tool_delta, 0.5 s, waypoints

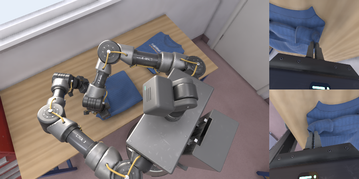R -193 951 268, 12 99 7, -52 0 85, 4. L -311 953 452, 43 86 26, -52 0 85, 6. Base. Camera 1021, -2 91 41, 100 2 0

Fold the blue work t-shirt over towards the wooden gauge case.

R516500525500499500496 L524500516499497500498 B500500500
